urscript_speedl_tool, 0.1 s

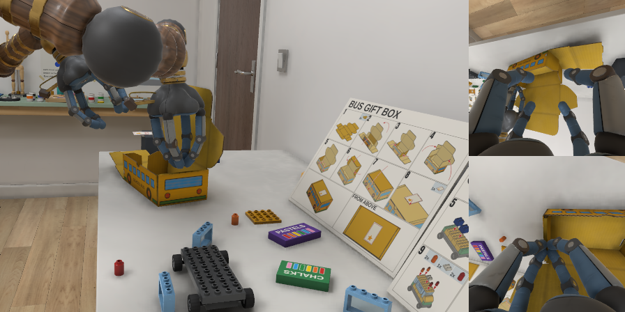R -110 264 1045, 14 99 -6, 23 3 97, 7, tips 0 -13 179, 13 0 179, 0 14 179, -12 0 179. L -327 193 1216, 61 79 -9, -56 51 65, 91, tips 0 60 179, 48 0 179, 0 -51 179, -51 0 179. Base. Camera 371, 1 23 97, 100 -6 0

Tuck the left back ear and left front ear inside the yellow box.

speedl(in_tool([-0.001, -0.001, 0.036, 0.00, 0.00, 0.00]), a=5) # right
rq_move(255) # right
set_thumb([0.000, 0.023, 0.002]) # right
set_index([0.000, 0.000, 0.000]) # right
set_middle([0.000, -0.026, 0.004]) # right
set_ring([0.000, 0.000, 0.000]) # right
speedl(in_tool([-0.085, 0.072, 0.045, -0.12, 0.01, -0.53]), a=5) # left
rq_move(165) # left
set_thumb([0.000, -0.038, 0.000]) # left
set_index([-0.035, 0.000, 0.001]) # left
set_middle([0.000, 0.037, 0.000]) # left
set_ring([0.037, 0.000, 0.000]) # left
set_base([0.000, 0.000, 0.00])
